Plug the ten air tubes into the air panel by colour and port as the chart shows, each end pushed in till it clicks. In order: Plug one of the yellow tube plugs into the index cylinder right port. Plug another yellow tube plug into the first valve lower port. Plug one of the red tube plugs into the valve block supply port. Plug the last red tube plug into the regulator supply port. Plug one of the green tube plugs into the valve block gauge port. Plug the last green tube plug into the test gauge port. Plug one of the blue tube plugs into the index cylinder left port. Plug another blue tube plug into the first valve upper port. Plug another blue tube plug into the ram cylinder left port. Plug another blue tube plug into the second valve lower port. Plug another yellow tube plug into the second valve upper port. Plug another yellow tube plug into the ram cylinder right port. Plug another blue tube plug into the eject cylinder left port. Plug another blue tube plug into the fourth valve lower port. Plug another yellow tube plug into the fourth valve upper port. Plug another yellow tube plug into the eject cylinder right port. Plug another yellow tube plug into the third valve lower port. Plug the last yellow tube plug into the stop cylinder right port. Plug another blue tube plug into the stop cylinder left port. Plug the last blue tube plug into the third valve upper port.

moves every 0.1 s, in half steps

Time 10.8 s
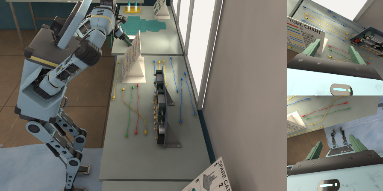C538 R458670591502600498497498400080e438646525 L479704671563577515523500403084e413685730

R560548452494516492460 L490550488500482500460
R568556448494518490464 L488556490500480500460
R574560446494518490500 L488558490500478500500
R574560446494518490500 L486560488500478500500
R572560446492518490500e510524470 L486562488500478500500
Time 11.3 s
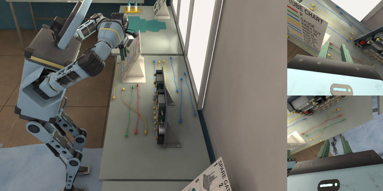C538 R478685576510599491480493402037e443654515 L476720668559576527542500409037e420689727

R570564448492520490500e508522474 L486560490500480500500
R566570452492522488500 L486560490500480500500
R562578454492524486500 L486562488498478500500e532510476
R558580458492524486500 L486560488498478500500e530496474
R552586464490526486500 L486560488500480500500e532488468
